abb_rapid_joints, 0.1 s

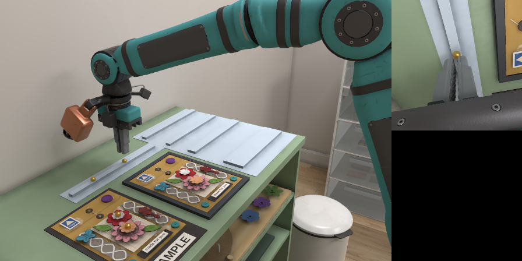R joints 4 18 91 0 71 -83, 819 -54 42, 0 0 -100, -98 19 1, 6. Camera 290 671 494, 36 -83 -42, -92 -39 -2
MoveAbsJ [4.2,17.7,91.1,0.3,71.3,-83.2], vmax, fine, tool0;
g_MoveTo 5.6;

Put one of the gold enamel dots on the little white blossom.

MoveAbsJ [4.2,17.7,91.3,0.3,71.0,-83.2], vmax, fine, tool0;
g_MoveTo 7.8;
